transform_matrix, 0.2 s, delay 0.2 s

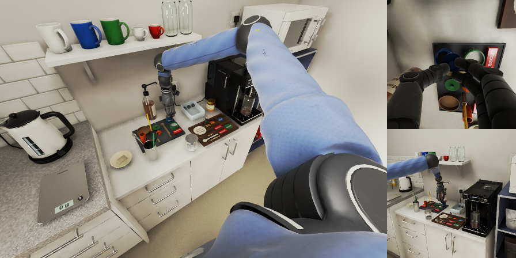R 896 -376 102, 10 0 -99, -99 9 -10, 5, tips 0 -15 176, 15 15 177, -15 10 176. Base. Head -34 44. Camera 125 -54 743, 59 -41 -69, -57 -82 0
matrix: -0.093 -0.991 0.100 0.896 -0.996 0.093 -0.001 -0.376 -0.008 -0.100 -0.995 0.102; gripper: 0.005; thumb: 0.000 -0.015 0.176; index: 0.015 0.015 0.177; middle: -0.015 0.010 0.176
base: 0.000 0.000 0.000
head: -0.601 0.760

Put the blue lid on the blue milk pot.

matrix: -0.092 -0.987 0.134 0.908 -0.996 0.092 -0.003 -0.377 -0.010 -0.134 -0.991 0.099; gripper: 0.000; thumb: 0.000 -0.011 0.174; index: 0.015 0.008 0.175; middle: -0.015 0.011 0.176
head: -0.600 0.759
